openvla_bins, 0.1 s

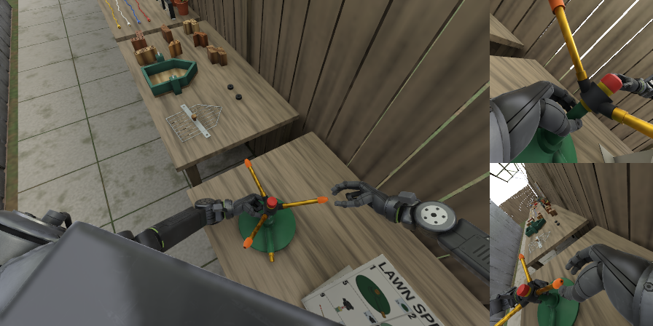R 250 92 596, -90 23 36, 15 -62 77, 29, tips 13 19 104, 20 61 106, 5 60 106, -8 33 55, -18 33 50. L 76 157 701, 86 44 -25, -51 72 -47, 16, tips 13 -25 104, 20 -53 105, 5 -53 106, -9 -36 47, -18 -35 43. Base. Camera 769, 0 -56 -83

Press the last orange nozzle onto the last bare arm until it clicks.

123 130 130 128 134 124 82 128 130 128 127 125 128 128 126 128 128 128 128 128 128 128 128 128 128 128 128 128 1 128 128 128 128 128 128 128 128 128 128 128 128 128 128 128 128 128 128
